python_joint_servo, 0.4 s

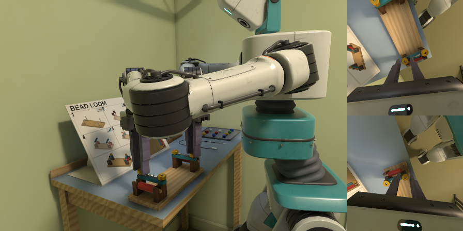R joints 93 7 -95 112 -89 85 -119, 299 37 90, 0 0 -100, -70 71 0, 33. L joints 76 46 -75 111 82 -98 119, 427 199 89, 0 1 -100, -83 55 0, 34. Torso joints 337. Base. Camera 165 774 358, 26 -95 -18, -97 -26 -4
right.servo_j([1.617, 0.114, -1.650, 1.961, -1.558, 1.483, -2.078])
right.gripper.move(0.033)
left.servo_j([1.327, 0.811, -1.316, 1.935, 1.436, -1.706, 2.080])
left.gripper.move(0.034)
torso.move(0.337)
base.move(0.000, 0.000, 0.000)

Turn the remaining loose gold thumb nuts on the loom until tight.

right.servo_j([1.617, 0.115, -1.650, 1.959, -1.558, 1.483, -2.086])
right.gripper.move(0.018)
left.servo_j([1.327, 0.811, -1.315, 1.935, 1.437, -1.707, 2.081])
left.gripper.move(0.018)
